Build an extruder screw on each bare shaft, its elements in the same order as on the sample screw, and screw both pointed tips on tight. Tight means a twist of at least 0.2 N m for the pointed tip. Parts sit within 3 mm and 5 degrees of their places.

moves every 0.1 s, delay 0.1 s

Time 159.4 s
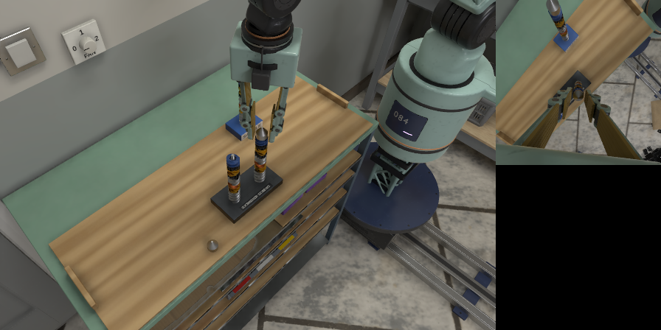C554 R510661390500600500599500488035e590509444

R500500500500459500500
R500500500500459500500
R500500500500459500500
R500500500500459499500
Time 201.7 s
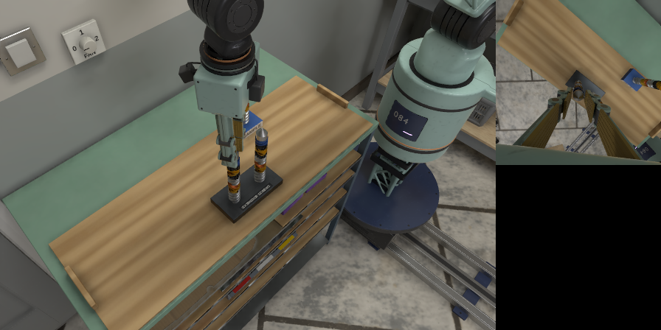C554 R494661374500600500520500598035e578519433

R500500500500459500500
R500499500500460500500
R500500500500459500500
R500501500500459500500
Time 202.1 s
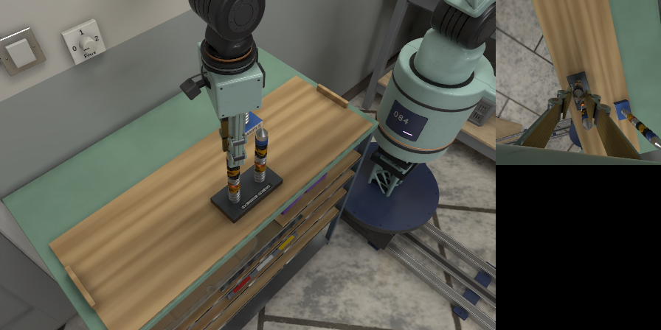C554 R494660374500600500460500592035e578519433

R500500500500459500500
R500500500500459500500
R500500500500460500500
R500500500500459500500
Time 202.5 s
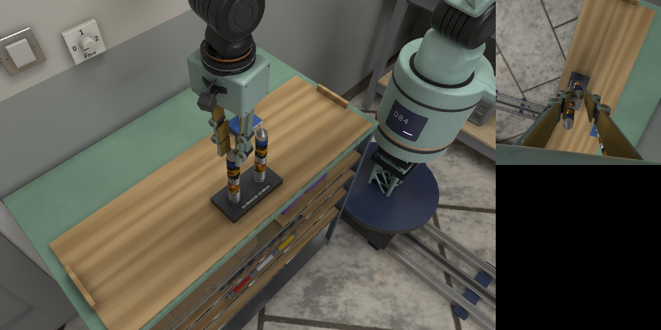C554 R494661374500600500415500552035e578519433

R500500500500459500500
R500500500500459500500
R500500500500459500500
R500500500500460500500
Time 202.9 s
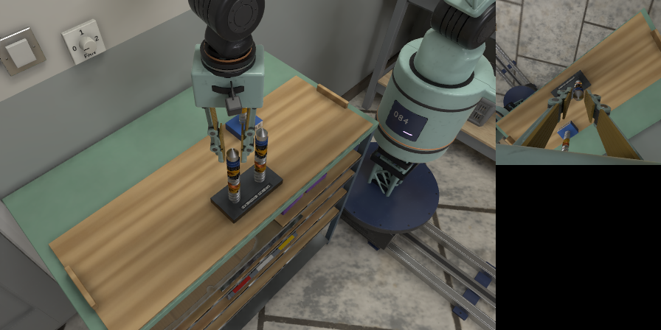C554 R494661374500600500400500494035e578519434

R500500500500460500500
R500500500500459500500
R500500500500459500500
R500500500500459500500
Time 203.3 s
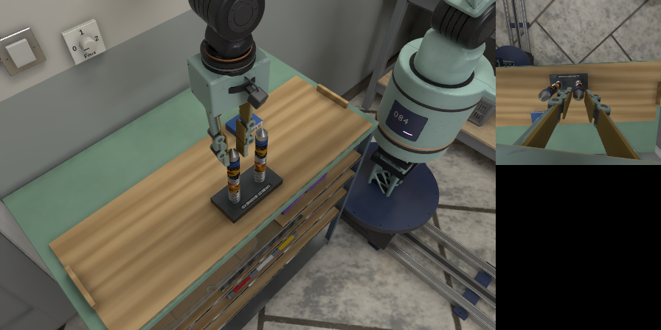C554 R494660374500600500421500438035e578519434

R500500500500459500500
R500500500500459500500
R500500500500460500500
R500500500500459500500
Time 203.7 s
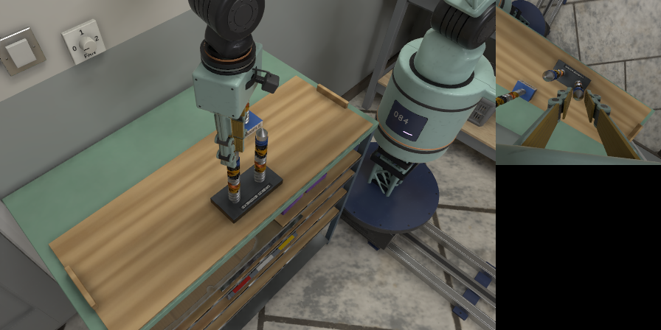C554 R494661374500600500471500404035e578519433

R500500500500459500500
R500500500500461500483
R500500500500475500500
R500500500500491500500
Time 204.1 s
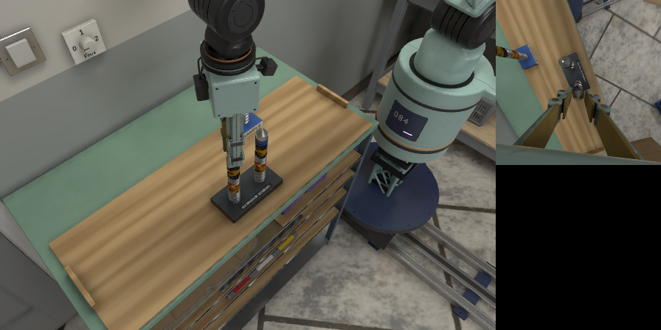C554 R494661374500600500530500405035e578519433

hold
R500500500500500500500
hold
R500500500500502500500
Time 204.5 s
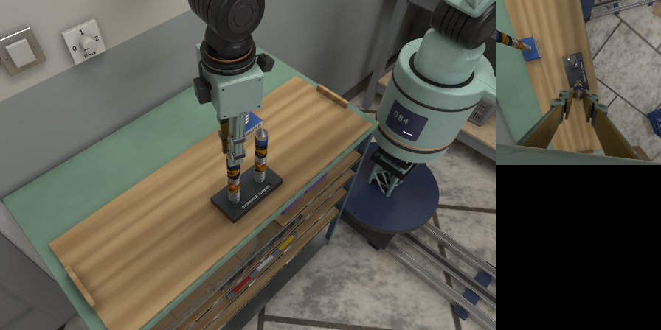C554 R494661374500600500538500408026e578519433

R500500500500515500500
R500500500500531500500
R500500500500539500500
R500500500500541500500
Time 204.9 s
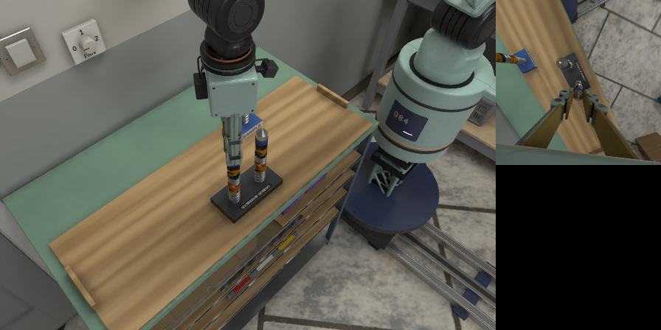C554 R493661374500600500509500400026e578519433

R500500500500541500500
R500500500500541500500
R500499500500541500500
R500499500500541500500
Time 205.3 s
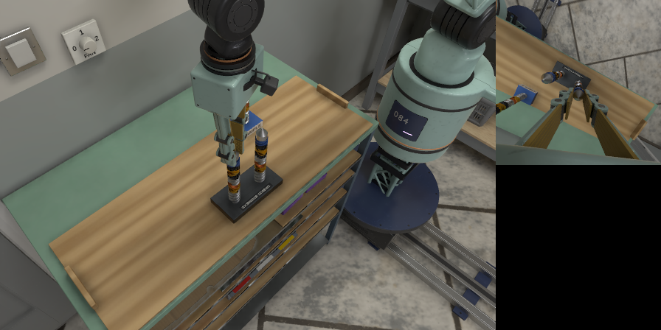C554 R493661374500600500450500413026e578519433

R500499500500541500500
R500499500500541500500
R500499500500541500500
R500499500500541500500
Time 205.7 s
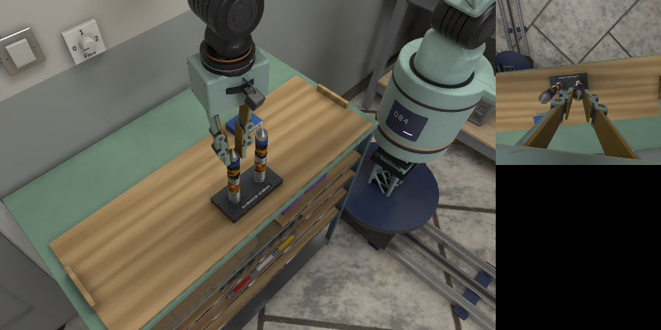C554 R494661374500600500410500457026e578519433

R500499500500541500500
R500499500500541500500
R500499500500541500500
R500499500500541500500
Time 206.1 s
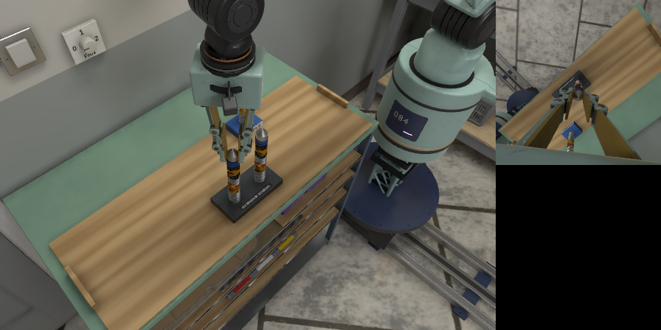C554 R494661374500600500401500517026e578519434

R500499500500541500500
R500499500500541500500
R500499500500541500500
R500499500500541500500
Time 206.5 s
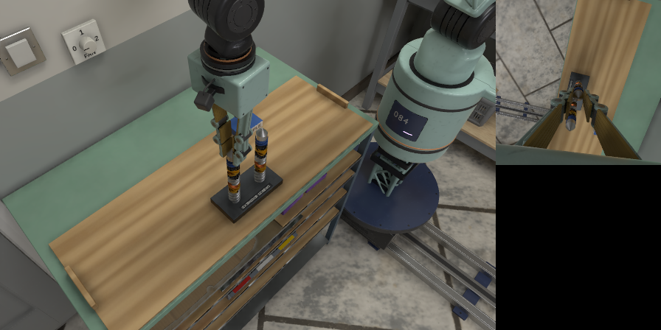C554 R494661374500600500429500570026e578519434

R500499500500541500500
R500499500500541500500
R500499500500541500500
R500499500500540500500
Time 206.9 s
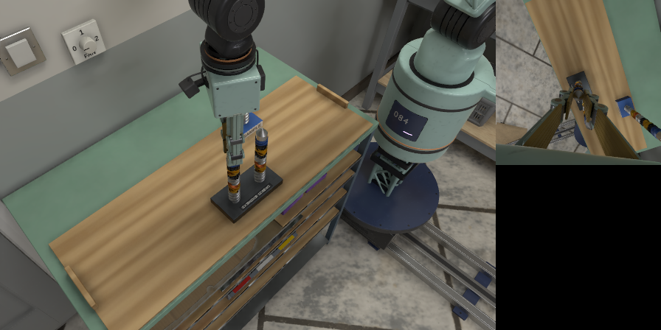C554 R494661374500600500482500598026e578519434

R500499500500540500500
R500499500500541500500
R500499500500541500500
R500499500500541500500
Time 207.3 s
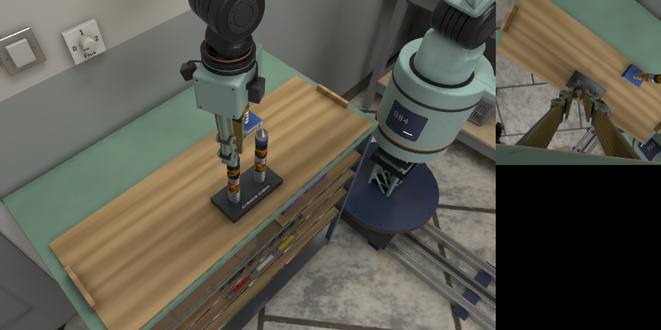C554 R494661374500600500542500591026e578519434

R500499500500541500500
R500499500500540500500
R500499500500540500500
R500499500500541500500
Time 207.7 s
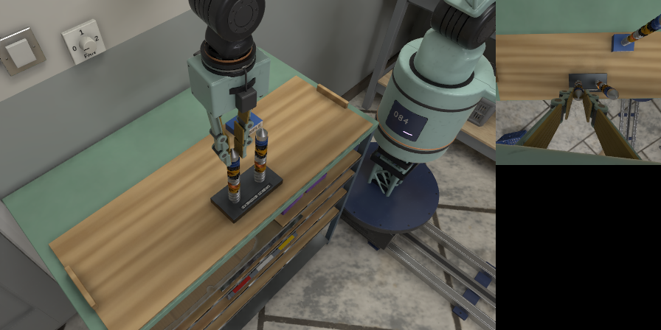C554 R494661374500600500586500551026e578519433

R500499500500542500500
R500499500500541500500
R500499500500541500500
R500499500500541500500
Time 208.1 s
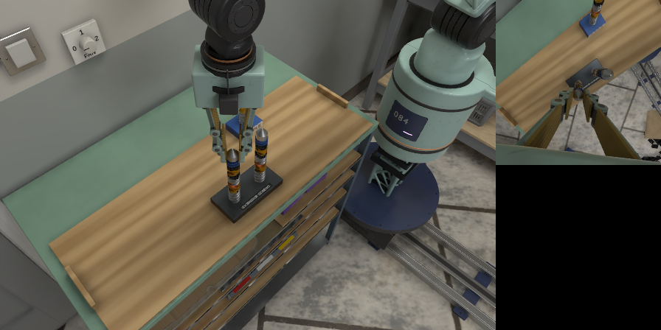C554 R494661374500600500600500492026e578519433

R500499500500541500500
R500499500500536500500
R500499500500522500500
hold
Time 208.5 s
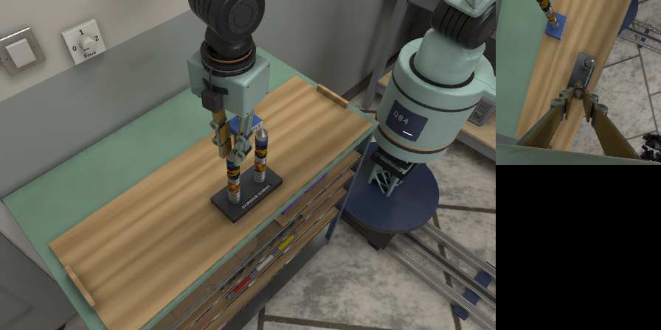C554 R494661374500600500581500441026e578519433

R500498500500501500500
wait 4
R500497500
hold
hold
R500497500500500500510
R500497500500500500509
hold
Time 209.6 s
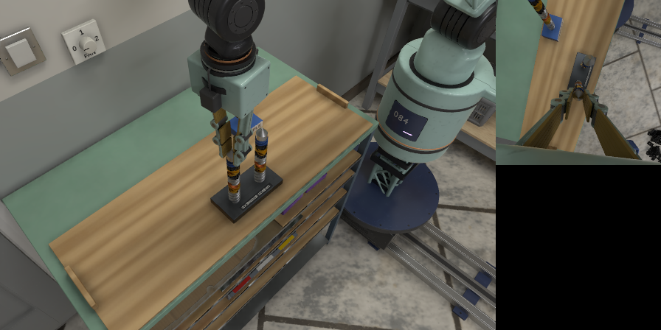C554 R494661374500600500579500439026e578519433

hold
R500501500500496500500
R501501500500481500500
R501501500500467500500
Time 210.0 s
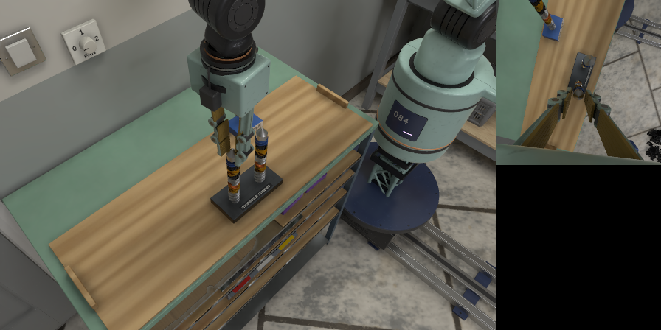C554 R493660374500600500580500441035e578518434

R500501500500460500500
R500500500500459500500
R500500500500459500500
R500500500500459500500
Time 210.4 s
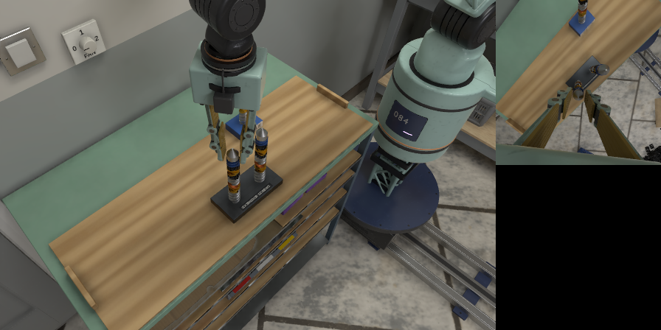C554 R494660374500600500600500490035e578518434

R500500500500459500500
R500500501500459500500
R500500500501459500500
R500500500501459500500
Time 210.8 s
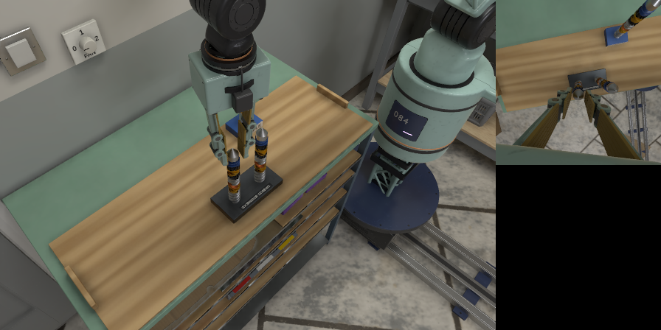C554 R494660374500600500587501550035e578518434

R500500500500460499500
R500500501500459499500
R499500500500459500500
R500500499500459500500
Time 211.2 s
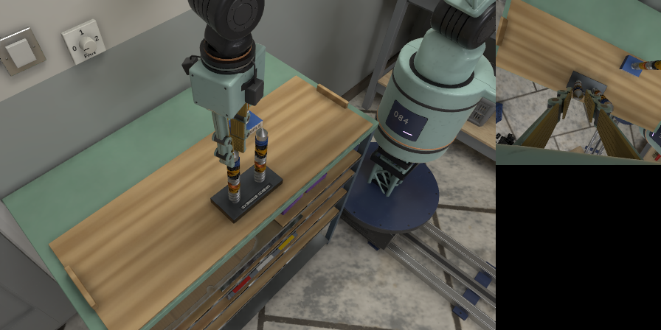C554 R494660374500600500543500590035e578519434

R500500500500459500500
R500501500500460500500
R500500500500459500500
R500499500500459500500
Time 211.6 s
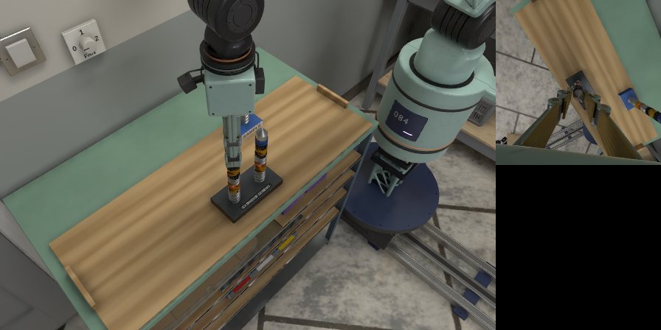C554 R494660374500600500484500599035e578519433

R500500500500459500500
R500500500500459500500
R500500500500460500500
R500500500500460500500
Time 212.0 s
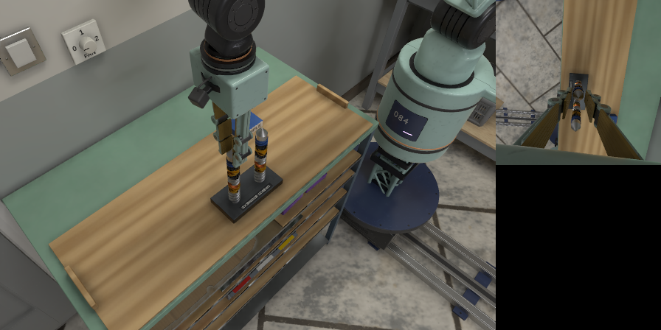C554 R494660374500600500430500571035e578519433

R500500500500459500500
R500500500500459500500
R500500500500459500500
R500500500500460500500
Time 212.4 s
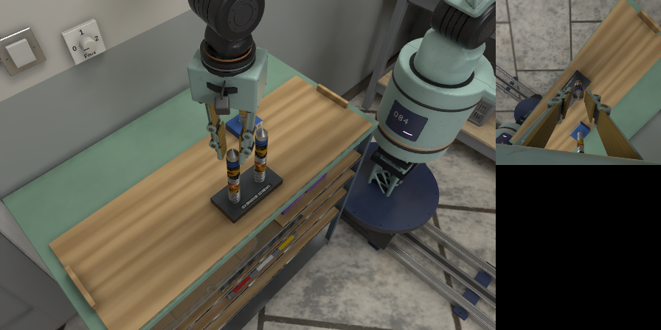C554 R494660374500600500402500518035e578519433

R500500500500459500500
R500500500500459500500
R500500500500459500500
R500500500500460500500
